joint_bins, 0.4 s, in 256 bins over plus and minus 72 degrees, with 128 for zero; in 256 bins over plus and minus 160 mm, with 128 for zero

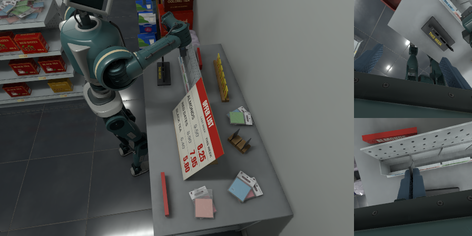R joints 100 0 -110 79 -100 78 104, 528 26 181, 36 -17 -92, -40 -92 1, 3. L joints 142 43 -125 103 -54 87 -132, 420 218 379, 0 0 -100, 1 -100 0, 110. Torso joints 484. Base. Camera -87 -885 993, 30 48 -82, 84 -54 0

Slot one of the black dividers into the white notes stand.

118 127 137 96 147 129 94 1 128 128 128 128 128 128 128 255 128 128 128 128
